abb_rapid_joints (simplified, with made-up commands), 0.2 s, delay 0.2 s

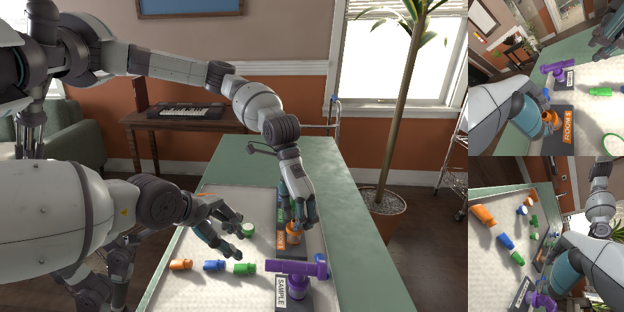R joints 100 73 -104 122 65 -19 -44, 630 -238 148, 64 -1 -77, 1 100 0, 24, tips 21 27 153, 22 89 155, 9 54 93. L joints 96 26 -92 86 73 -44 5, 767 -84 102, 0 0 -100, -53 85 1, 30, tips 21 -33 153, 30 -82 154, 6 -83 154. Torso joints 485. Base. Camera 702 -713 592, -14 89 -43, 99 14 -3
T_ROB_R: MoveAbsJ [100.2,73.2,-103.7,122.3,64.6,-18.8,-44.5], v10, fine, tool0;
T_ROB_R: g_MoveTo 24.4;
T_ROB_R: Set_thumb [21.0,26.7,153.2];
T_ROB_R: Set_index [22.2,88.9,154.9];
T_ROB_R: Set_middle [8.8,54.2,92.8];
T_ROB_L: MoveAbsJ [96.4,25.9,-91.9,85.9,73.1,-43.8,5.3], v10, fine, tool0;
T_ROB_L: g_MoveTo 29.7;
T_ROB_L: Set_thumb [21.4,-32.8,152.9];
T_ROB_L: Set_index [29.8,-82.4,154.2];
T_ROB_L: Set_middle [6.2,-83.3,154.1];
Set_torso [485.0];
Set_base [0.0,0.0,0.0];

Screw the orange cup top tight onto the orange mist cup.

T_ROB_R: g_MoveTo 24.8;
T_ROB_R: Set_thumb [21.0,26.7,153.3];
T_ROB_R: Set_index [22.2,88.3,155.0];
T_ROB_R: Set_middle [8.8,54.3,92.3];
T_ROB_L: MoveAbsJ [93.3,24.7,-89.5,92.5,43.8,-57.9,51.9], v150, fine, tool0;
T_ROB_L: g_MoveTo 29.5;
T_ROB_L: Set_thumb [21.9,-33.0,152.9];
T_ROB_L: Set_index [29.8,-82.3,154.2];
T_ROB_L: Set_middle [6.3,-83.4,154.1];
